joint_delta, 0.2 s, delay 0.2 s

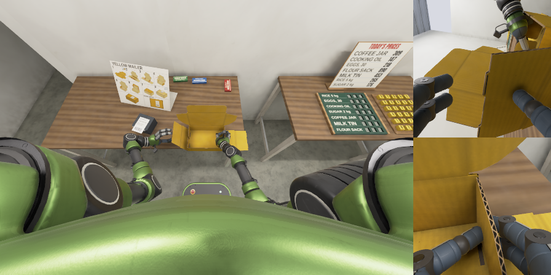R joints -15 -14 86 56 -21 44, 520 -121 27, 82 -17 -54, -14 -98 10, 0, tips 0 -6 141, 12 7 145, -12 8 143. L joints 35 3 73 54 -101 -110, 447 215 144, 26 -95 16, 0 -16 -99, 66, tips 0 43 145, 12 -40 146, -12 -40 146. Torso joints 708. Base. Head 0 66. Camera 87 2 910, 41 0 -91, 0 -100 0

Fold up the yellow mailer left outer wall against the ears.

R497504474555513442500t500519489i500479490m500485493 L447544284663539444502t500502500i500499500m500499500 T499 B500500500
